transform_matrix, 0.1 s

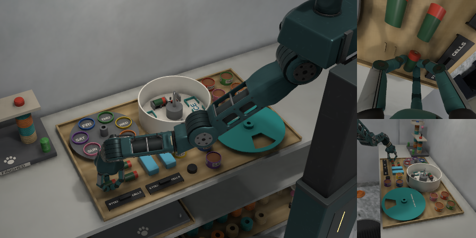R 437 423 34, 2 7 -100, -96 29 0, 19, tips 0 -32 155, 8 4 154, -11 6 153. Base. Camera -566 960 1333, 57 -48 -67, -64 -77 0
matrix: -0.293 -0.956 0.018 0.437 -0.953 0.294 0.070 0.423 -0.073 0.003 -0.997 0.034; gripper: 0.019; thumb: 0.000 -0.032 0.155; index: 0.008 0.004 0.154; middle: -0.011 0.006 0.153
base: 0.000 0.000 0.000

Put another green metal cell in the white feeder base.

matrix: -0.293 -0.956 0.015 0.436 -0.953 0.293 0.070 0.423 -0.071 0.006 -0.997 0.032; gripper: 0.004; thumb: 0.000 -0.023 0.153; index: 0.004 0.003 0.152; middle: -0.009 0.005 0.153
